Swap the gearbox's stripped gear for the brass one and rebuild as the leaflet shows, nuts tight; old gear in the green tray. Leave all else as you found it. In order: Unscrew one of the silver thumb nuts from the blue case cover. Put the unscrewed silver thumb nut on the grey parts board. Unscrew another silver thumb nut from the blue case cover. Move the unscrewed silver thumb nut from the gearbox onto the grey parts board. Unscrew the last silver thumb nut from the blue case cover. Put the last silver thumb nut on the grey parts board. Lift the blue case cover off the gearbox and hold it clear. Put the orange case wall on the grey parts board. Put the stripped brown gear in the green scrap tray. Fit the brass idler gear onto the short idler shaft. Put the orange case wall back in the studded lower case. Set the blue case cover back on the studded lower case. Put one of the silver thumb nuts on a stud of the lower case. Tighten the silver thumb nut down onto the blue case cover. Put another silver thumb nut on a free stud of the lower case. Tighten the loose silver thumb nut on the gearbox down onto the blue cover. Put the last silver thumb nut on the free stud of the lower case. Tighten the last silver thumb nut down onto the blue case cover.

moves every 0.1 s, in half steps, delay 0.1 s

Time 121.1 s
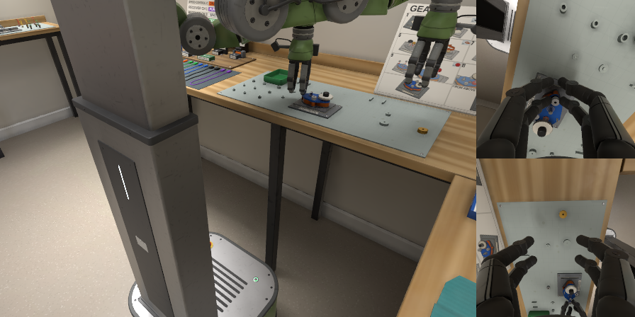C534 R615565439500600500437500423066t518459647i518541647m482541647r482459647e544515410 L544586478500600500534500594005t519511647i518490647m482487648r482514648e470542465

L497494499r500492498
Lm500507498r500492497
Lm500507497r500491497
Lm500508497r500491496
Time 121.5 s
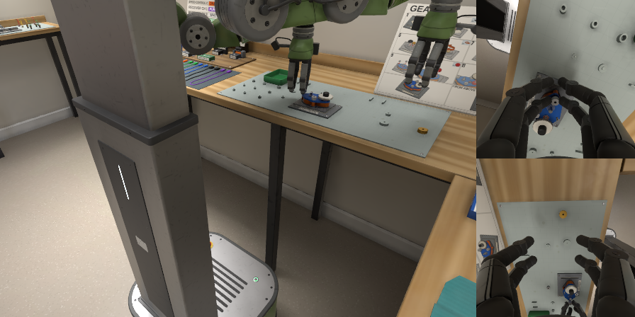C534 R615565439500600500437500423066t518459647i518541647m482541647r482459647e544515410 L544585478500600500534500594005t519511647i518490647m482487648r482513648e470542466

Lm500509497
Lm500509497r500491496
Lm500510496r500490496
Lr500490496
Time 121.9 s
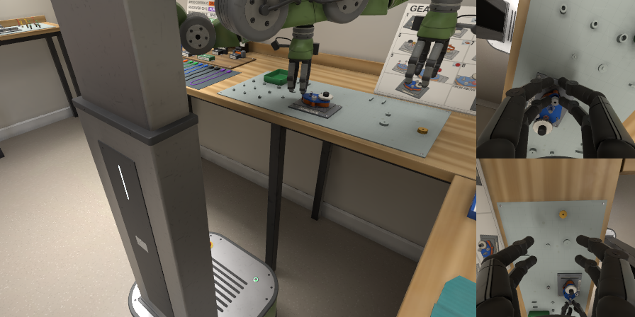C534 R615565440500600500437500423066t518459647i518541647m482541647r482459647e544515410 L544585478500600500534500594005t519511647i518490647m482487648r482513647e470542466

Lm500511496
Lm500511496r500489496
Lm500512495r500489495
L497496499r500488495
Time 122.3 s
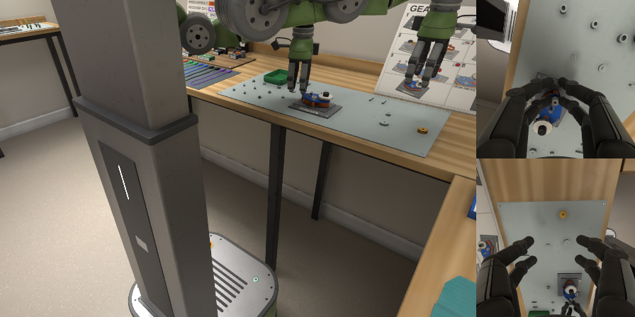C534 R615565439500600500437500423066t518459647i518541647m482541647r482459647e544515410 L544585478500600500534500594005t519511647i518490647m482487648r482513647e470542466

L497490499
L491486501m500513495
L482486502r500487495
L467488504500502500500m500513494r500487494
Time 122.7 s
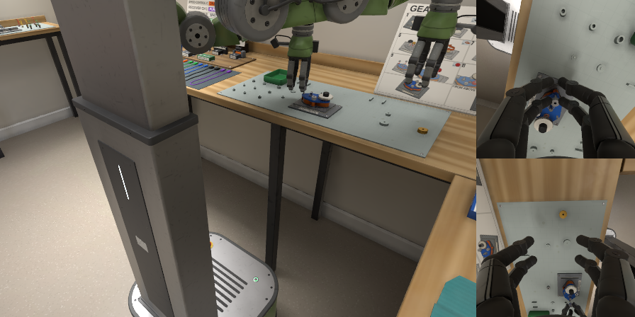C534 R615565439500600501437500423066t518459647i518541647m482541647r482459647e544515410 L543583478500600500534500594005t519511647i518490647m482487647r482513647e469541465

L454492505500504500500m500514494
L443502507500506500500r500486494
L435510510498508501500m500501500r500499500
L442524508498508501500m500497502r500503502e447512495
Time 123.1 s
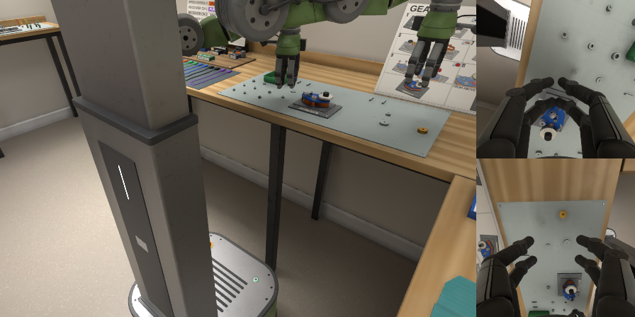C534 R615565439500600501437500423066t518459647i518541647m482541647r482459647e544515410 L532583480500600500538500593005t519511647i518490647m482494645r482506644e459543465

L458540508500508500500m500496502r500504502
L474546504500506500500
L489544502500504500500
L497534499
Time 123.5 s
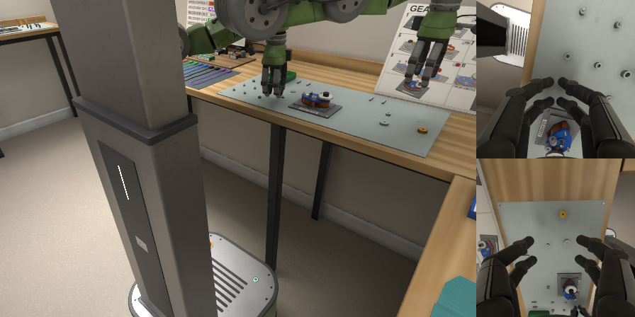C534 R614565439500600500437500423066t518459647i518541647m482541647r482459647e544515410 L526591481500600500541500591005t519511647i518490647m482491646r482510646e453546464

L499522498
L497512499
hold
L497502499500502500500
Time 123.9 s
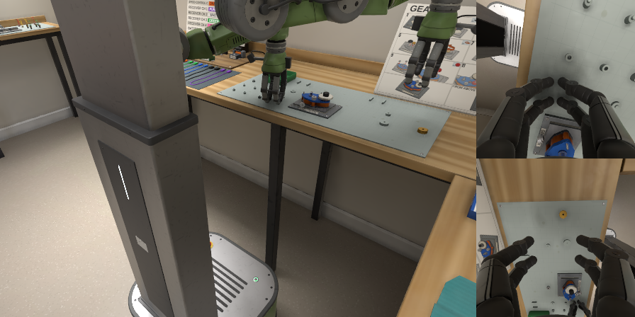C534 R615565439500600501437500423066t518459647i518541647m482541647r482459647e544515410 L526595481500600500542500591004t519510647i518490647m482490646r482510646e452548464

hold
L497502499500500500500
hold
hold
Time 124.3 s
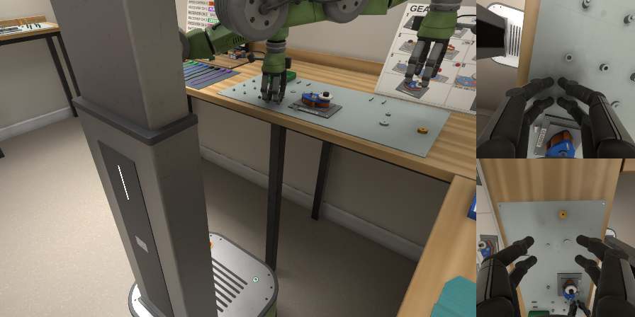C534 R615565439500600501437500423066t518459647i518541647m482541647r482459647e544515410 L526595481500600500542500591004t519510647i518490647m482490646r482510646e452548464

hold
hold
hold
hold
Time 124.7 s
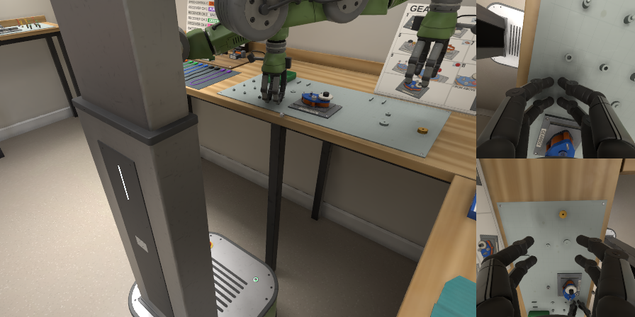C534 R615565439500600501437500423066t518459647i518541647m482541647r482459647e544515410 L526595481500600500542500591004t519510647i518490647m482490646r482510646e452548464

Lt499501500
hold
hold
Lt500501500
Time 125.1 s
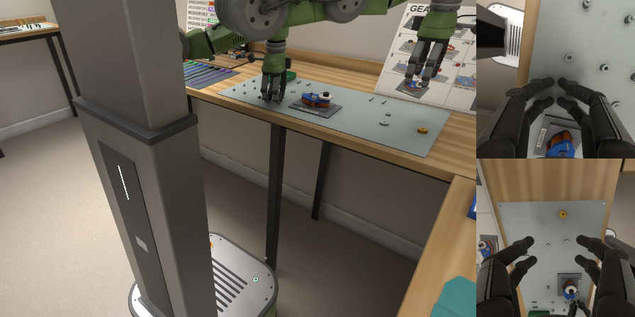C534 R615565439500600501437500423066t518459647i518541647m482541647r482459647e544515410 L526595481500600500542500591004t518510646i518490646m482490646r482510646e452548464

Lm500499500
hold
hold
hold
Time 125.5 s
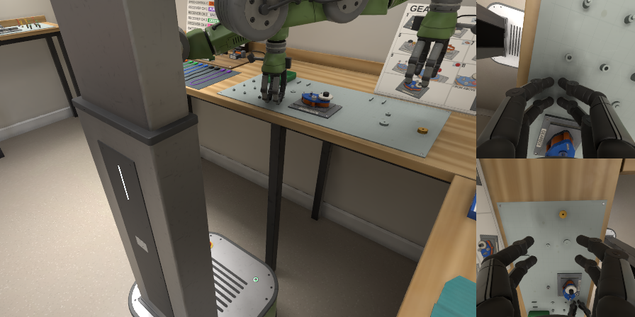C534 R615565439500600501437500423066t518459647i518541647m482541647r482459647e544515410 L526596481500600500542500591005t518511646i518490646m482490646r482510646e452548464

hold
hold
hold
hold
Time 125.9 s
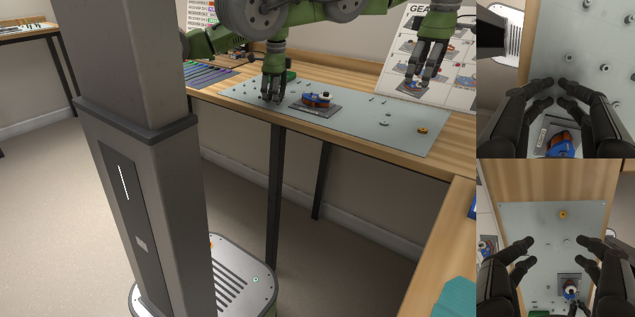C534 R615565439500600501437500423066t518459647i518541647m482541647r482459647e544515410 L526596481500600500542500591005t518511646i518490646m482490646r482510646e452548464

Lt501500500
hold
hold
Lt500500501i500499501
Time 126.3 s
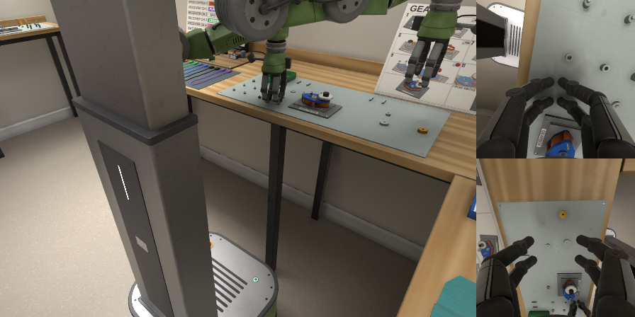C534 R615565439500600501437500423066t518459647i518541647m482541647r482459647e544515410 L526596481500600500542500591005t519511646i518490646m482490646r482510646e452548464

hold
hold
hold
hold
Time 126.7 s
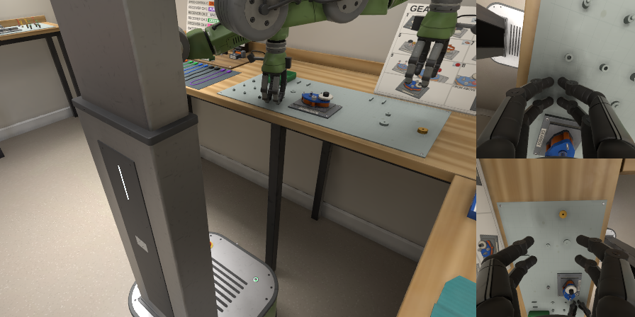C534 R615565439500600501437500423066t518459647i518541647m482541647r482459647e544515410 L526595481500600500542500591004t519510647i518490647m482490646r482510646e452548464

hold
hold
Li500499500
hold
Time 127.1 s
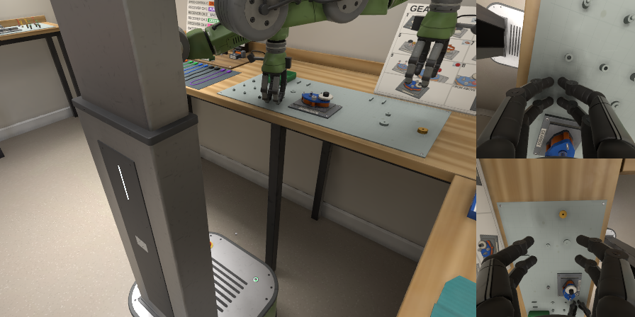C534 R615565439500600501437500423066t518459647i518541647m482541647r482459647e544515410 L526595481500600500542500591004t519510647i518490647m482490646r482510646e452548464

hold
Lt499501500
hold
hold
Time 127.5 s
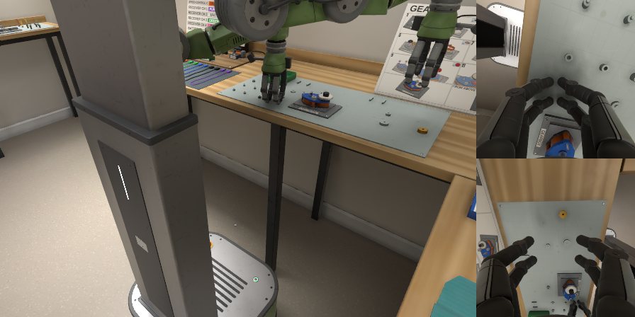C534 R615565439500600500437500423066t518459647i518541647m482541647r482459647e544515410 L526595481500600500542500591004t518510647i518489646m482490646r482510646e452548464

hold
hold
Lt500501500
hold
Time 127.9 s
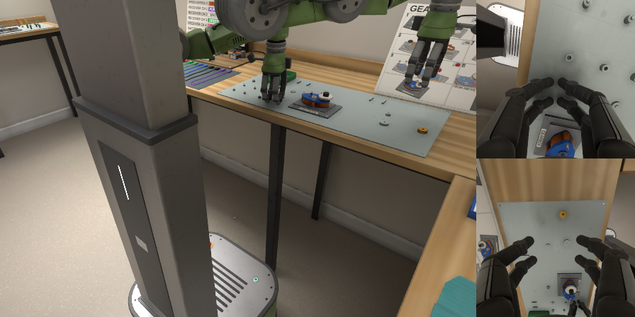C534 R615565439500600501437500423066t518459647i518541647m482541647r482459647e544515410 L526595481500600500542500591005t518510646i518489646m482490646r482510646e452548464

hold
L497500499
Li500499501
hold
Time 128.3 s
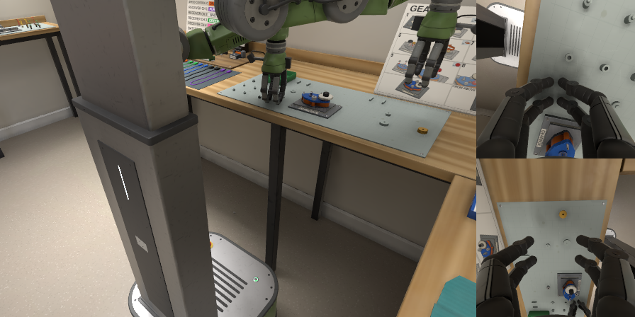C534 R615565439500600500437500423066t518459647i518541647m482541647r482459647e544515410 L526596481500600500542500591005t518511646i518490646m482490646r482510646e452548464

hold
hold
hold
hold
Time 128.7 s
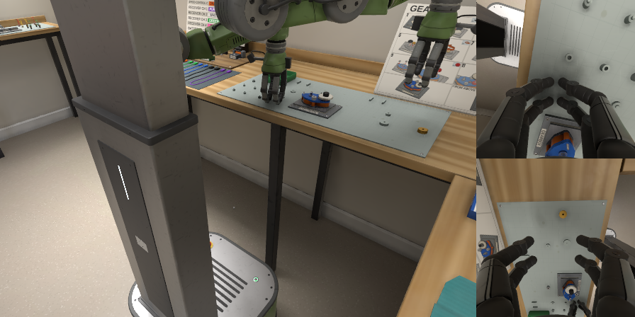C534 R615565439500600501437500423066t518459647i518541647m482541647r482459647e544515410 L526595481500600500542500591005t518511646i518490647m482490646r482510646e452548464

hold
hold
hold
hold
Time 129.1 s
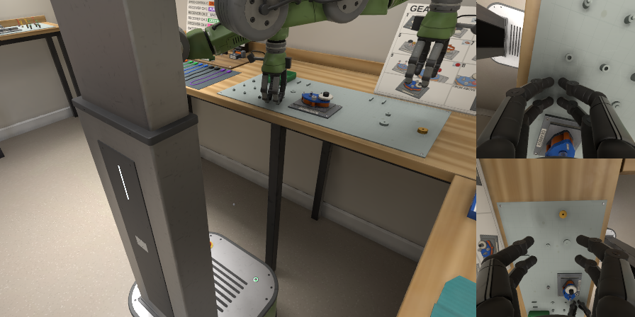C534 R615565439500600501437500423066t518459647i518541647m482541647r482459647e544515410 L526595481500600500542500591005t518511646i518490647m482490646r482510646e452548464

hold
Li500498501
hold
hold
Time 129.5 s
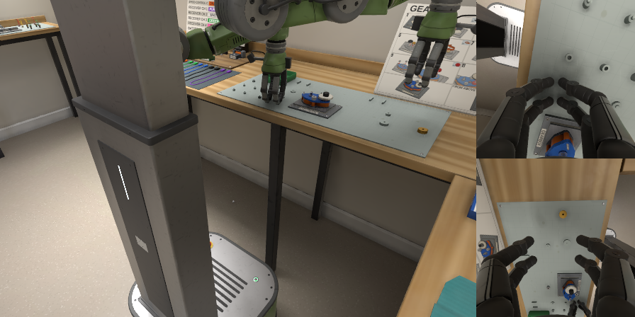C534 R615565439500600501437500423066t518459647i518541647m482541647r482459647e544515410 L526595481500600500542500591005t518511646i518490647m482490646r482510646e452548464

hold
hold
hold
hold
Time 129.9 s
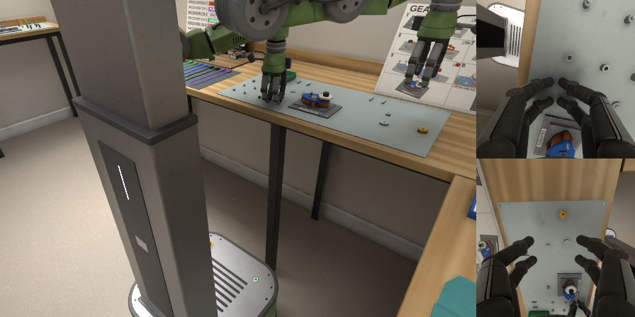C534 R615565439500600501437500423066t518459647i518541647m482541647r482459647e544515410 L526595481500600500542500591005t518511646i518490647m482490646r482510646e452548464

hold
hold
hold
hold
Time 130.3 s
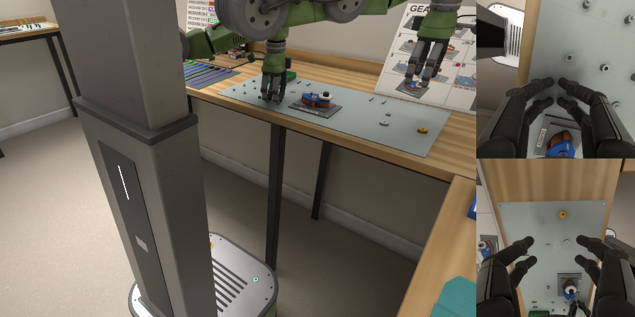C534 R615565439500600501437500423066t518459647i518541647m482541647r482459647e544515410 L526595481500600500542500591005t518511646i518490647m482490646r482510646e452548464

hold
hold
L497482499t500502500i500495501m500498500r500503500
L495462503t500507500i500488500m500492500r500508500
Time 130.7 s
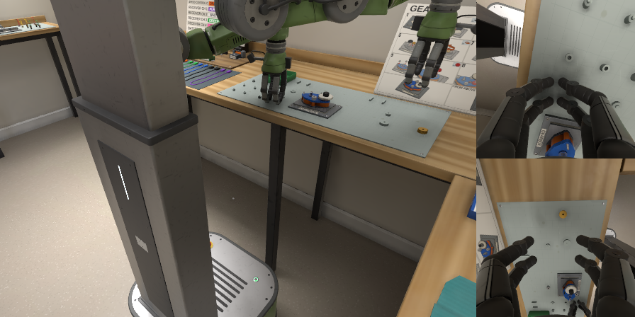C534 R615565440500600500437500423066t518459647i518541647m482541647r482459647e544515410 L526594481500600500542500591007t518511646i518488647m482489646r482511646e452548464

L488446510t500513500i500486499m500487500r500513500
L476438522t500516500i500485499m500483500r500517500
L457442541t500513500i500489500m500486500r500514500
L442454558
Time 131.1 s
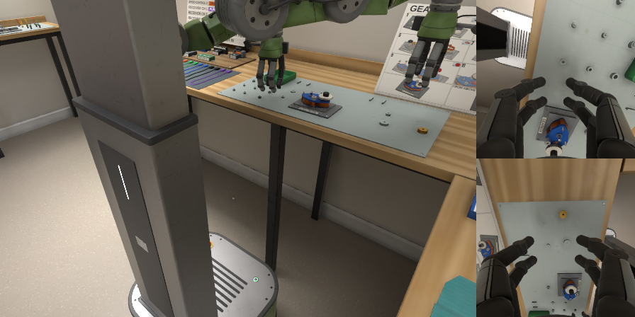C534 R615565439500600501437500423066t518459647i518541647m482541647r482459647e544515410 L521582486501600500542500591039t518528647i518473646m482473646r482526646e450543464

L433464566
L430470570
L430472570501500502500
L430472570
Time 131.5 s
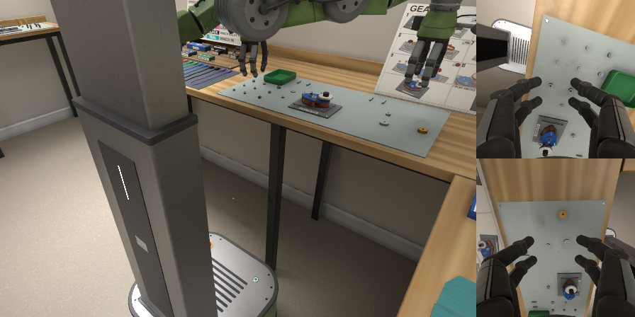C534 R614565440500600501437500423066t518459647i518541647m482541647r482459647e544515410 L507575501501600500542500591044t518531647i518470647m482470646r482530646e444539464

L434474565
L440476559
L450480548
L461486536
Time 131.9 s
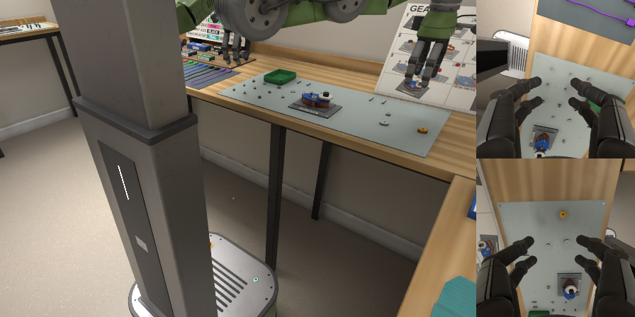C534 R615565440500600501437500423066t518459647i518541647m482541647r482459647e544515410 L495570512501600500542500591044t518531647i518470647m482469646r482530646e442536464

L478492521
hold
hold
hold
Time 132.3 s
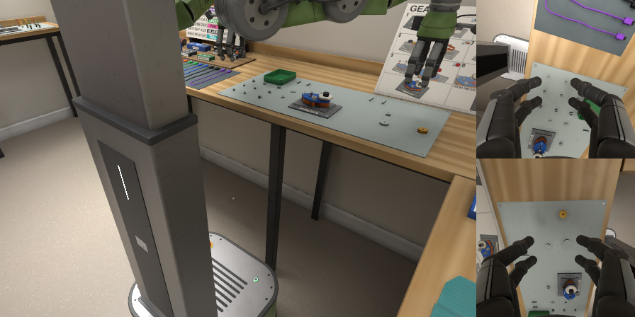C534 R614565440500600500437500423066t518459647i518541647m482541647r482459647e544515410 L492569516500600500542500591044t518531647i518470647m482469646r482530646e442535464

hold
hold
B495500500
B486500500
B476500500
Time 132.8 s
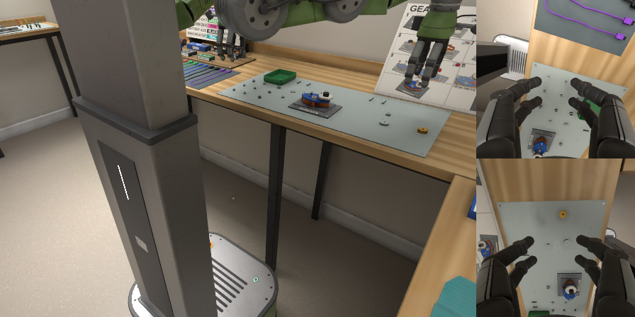C534 R614565439500600500437500422066t518459647i518541647m482541647r482459647e543515408 L491569516500600500542500591044t518531647i518470647m482469646r482530646e440535462

B467500500
B458500500
B450500500
B443500501
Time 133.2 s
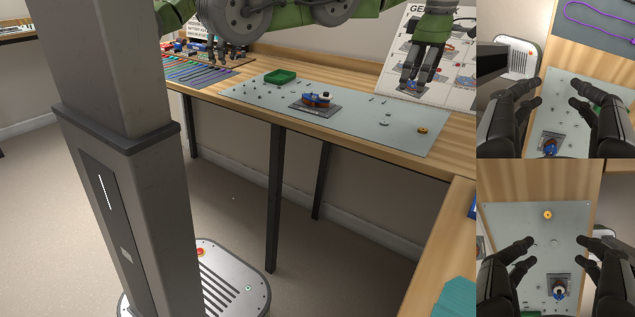C534 R604565427500600500437500423066t518459647i518541647m482541647r482459647e531515394 L481569503500600500542500591044t518531647i518470647m482469646r482530646e429535449

B438500501
B435500500
B433500500
B431500500
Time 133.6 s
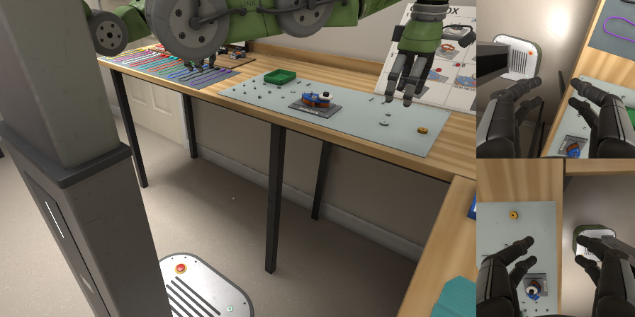C534 R587565406500600500437500422066t518459647i518541647m482541647r482459647e514515373 L464569482500600500542500591044t518531647i518470647m482469646r482530646e412535427

B431500501
B433500500
B437500500
B442500500
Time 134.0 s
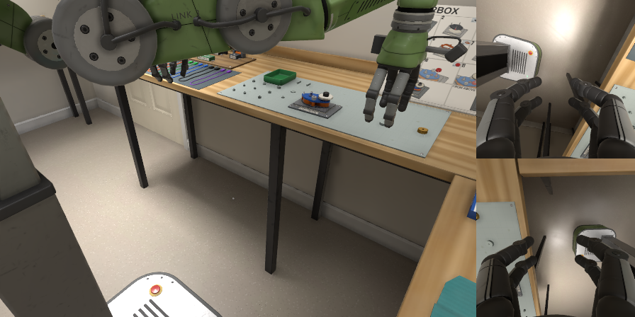C534 R568564383500600501437500422066t518459647i518541647m482541647r482459647e496515351 L445569459500600500542500591044t518531647i518470647m482469646r482530646e394535405

B448500501
B455500500
B463500500
B472500500
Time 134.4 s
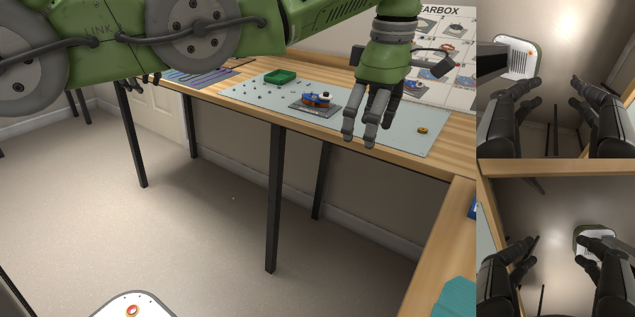C534 R554564366500600501437501422066t518459647i518541647m482541647r482459647e483515336 L431569442500600500542500591044t518531647i518470647m482469646r482530646e381535390

B482500500
B492500500
hold
hold
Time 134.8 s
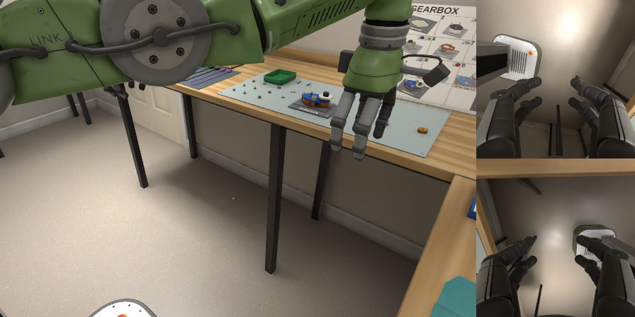C534 R550564361500600501437501422066t518459647i518541647m482541647r482459647e480515332 L427569437500600500542499591044t518531647i518470647m482469646r482530646e378535386

hold
hold
hold
R480496503 L500500496501484494500t500498500i500502500m500501500r500499500
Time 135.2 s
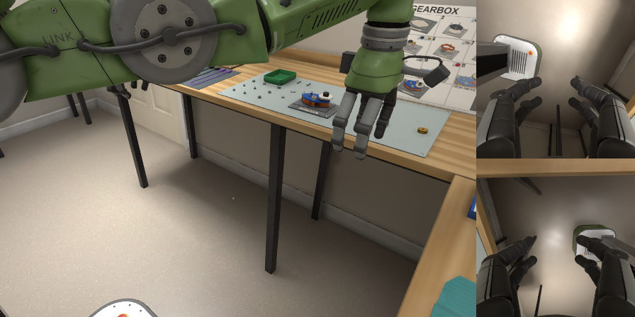C534 R551565362500600500437500422066t518459647i518541647m482541647r482459647e480515332 L428569438500600500542500591044t518531647i518470647m482469646r482530646e378535386

R471498514e485520502 L506502499500468488500t500495500i500505500m500505500r500495500e500506500
R462500522 L510504501498456485500
R457500525 L510506501498452485500t500495500i500505500
R450498526 L512508500497446483500t500499500i500501500m500501500r500499500
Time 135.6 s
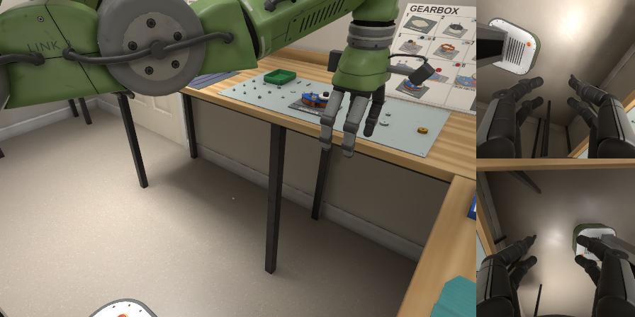C534 R544565365500600500437500422066t518459647i518541647m482541647r482459647e476519332 L430570438508600500518498598036t518526647i518474647m482473646r482526646e376537384

R443498526 L515506498495442480500t500494499i500509498m500508498r500492498
R441498527 L517506497492438479500t500498500i500502500m500502500r500498500
R440500528 L520506497488436477500t500496499i500506499m500505499r500495499
R437500532 L524506497485434476500t500501501i500498501m500499501r500501501
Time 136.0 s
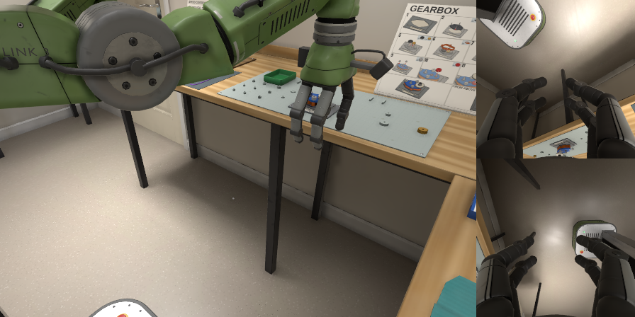C534 R533564371500600500437501422066t518459647i518541647m482541647r482459647e468522331 L434572438521598502474504597026t518522646i518479646m482478646r482522646e374539381

R437500532 L525508499481432477500
R437500532 L529508501477430474500i500497501
R441500530 L530504503473428472500
R441498527 L532504502470428471500i500499500
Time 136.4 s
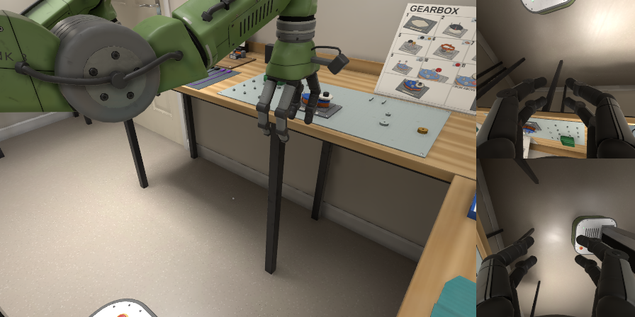C534 R519565378500600500437500422066t518459647i518541647m482541647r482459647e463525330 L441573438538593503433526569029t518523647i518478647m482477646r482523646e371540378

R443498526 L532504502468430471500
R448500526 L533502503463430471500
R453500522 L533500508459432472500
R461500520 L534500509456434471500
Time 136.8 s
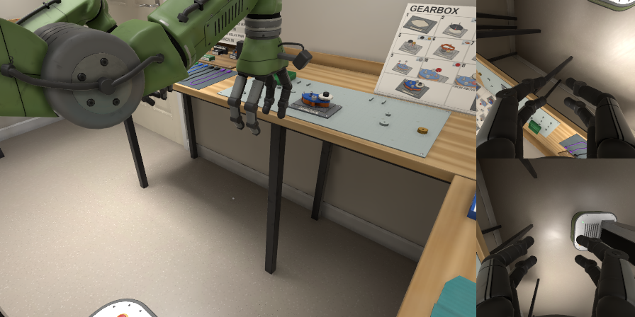C534 R508565384500600500437501422066t518459647i518541647m482541647r482459647e459526329 L448574439555584504417553517029t518523647i518477647m482477646r482523646e370540376

R467500516 L532498510453436470500
R481500507 L531498511451440471500
R494498501 L529498513451444471500
R497498499 L527498514449448471500
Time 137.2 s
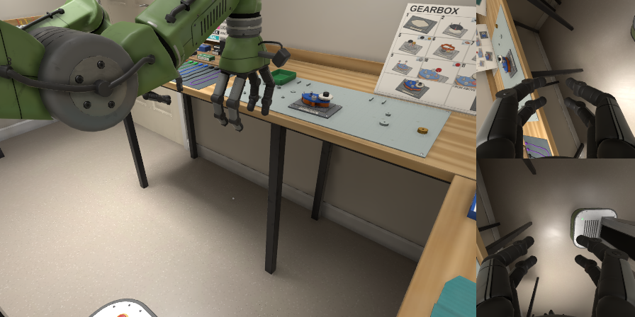C534 R503565387500600500437500422066t518459647i518541647m482541647r482459647e458526329 L456573442569572505435565460029t518523647i518477647m482477646r482523646e370540376

L526498515447450472500
R499500498 L517498513460464478500
L506498506482484490500
hold
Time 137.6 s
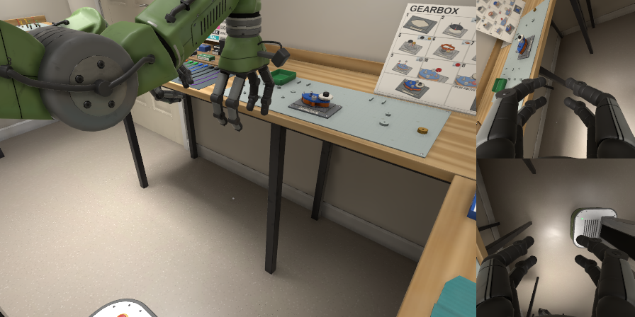C534 R502565387500600500437500422066t518459647i518541647m482541647r482459647e458526329 L461573445579561506464554424029t518523647i518477647m482477646r482523646e370540376

L498498497
hold
hold
L499500498
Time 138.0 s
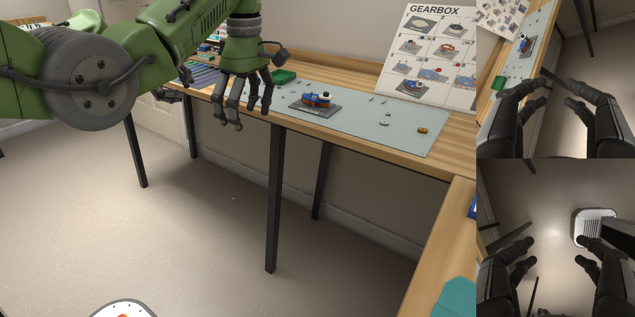C534 R502565387500600500437500422066t518459647i518541647m482541647r482459647e458526329 L461573445579561506465554424029t518523647i518477647m482477646r482523646e370540376

R499506498e500498500 L499506498e500512500
R499518498e503536505 L499518498e500524500
R499530498e504554507 L499530498e500534500
R500540500e502552503 L499540498e500546500
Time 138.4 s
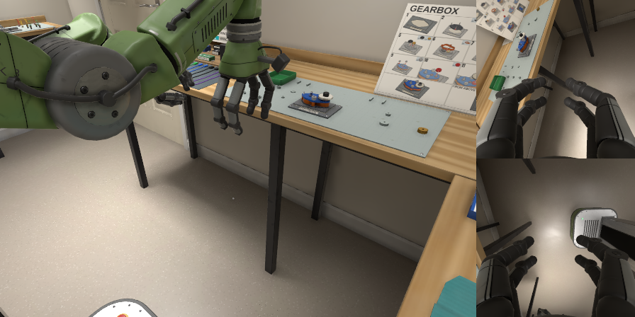C534 R502569387500600501437500422066t518459647i518541647m482541647r482459647e458533329 L461577445579561506464554424029t518523647i518477647m482477646r482523646e370545376

R499548498e500550500 L500548500499500498500e500552500
R499560498e500558500 L499558498e500554500
R499562498e500560500 L497560499e500552500
R499552498e500552500 L497552499e500548500
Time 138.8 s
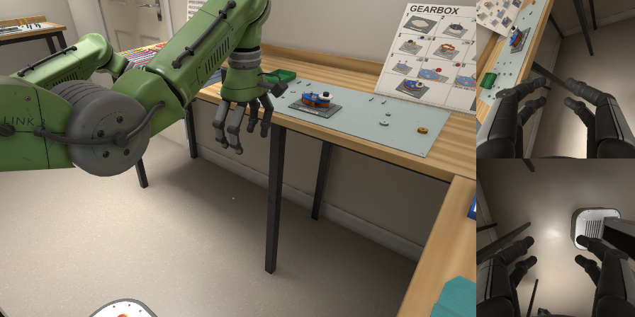C534 R503581387500600500437500422066t518459647i518541647m482541647r482459647e458544329 L461589445579561506465554423029t518523647i518477647m482477646r482523646e370556376

R499546498e500546500 L499546498e500546500
R499542498e500544500 L499542498e500544500
R496542498e500544500 L499542498e500544500
R496542498e500544500 L499542498e500544500
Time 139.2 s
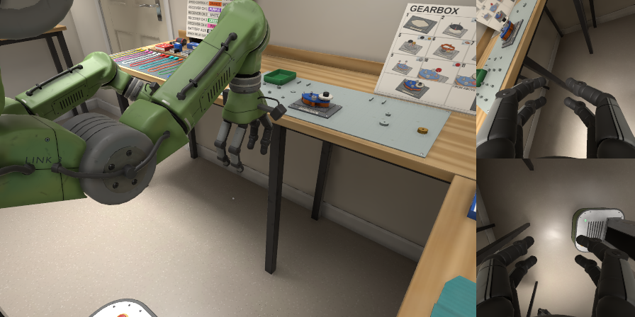C534 R502591387500600500437500422066t518459647i518541647m482541647r482459647e458554329 L461599445579561506465554423029t518523647i518477647m482477646r482523646e370566376

R499542498e500544500 L499542498e500544500
R499542498e500542500 L499542498e500544500
R499538498e500540500 L499540498e500544500
R499530498e501534502 L499530498e500540500
